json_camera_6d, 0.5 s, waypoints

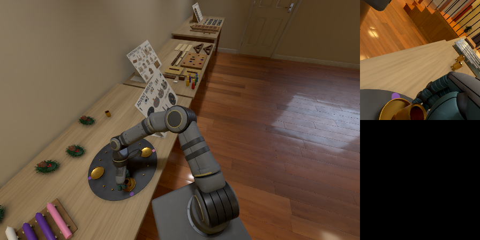R -259 302 669, 0 66 75, -10 74 -66, 24, tips 12 19 104, 18 56 105, 3 55 105. Base. Head -22 48. Camera 764, 0 -67 -74
{"arm": {"position": [-0.259, 0.302, 0.669], "rotation": [0.995, 0.080, -0.067, -0.104, 0.744, -0.660], "gripper": 0.024, "thumb": [0.012, 0.019, 0.104], "index": [0.018, 0.056, 0.105], "middle": [0.003, 0.055, 0.105]}, "base": [0.000, 0.000, 0.000], "head": [-0.383, 0.837]}

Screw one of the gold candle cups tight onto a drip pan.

{"arm": {"position": [-0.258, 0.302, 0.669], "rotation": [0.160, 0.730, -0.665, -0.987, 0.121, -0.104], "gripper": 0.010, "thumb": [0.016, 0.036, 0.100], "index": [0.017, 0.048, 0.102], "middle": [0.003, 0.052, 0.104]}, "base": [0.000, 0.000, -0.001], "head": [-0.383, 0.837]}
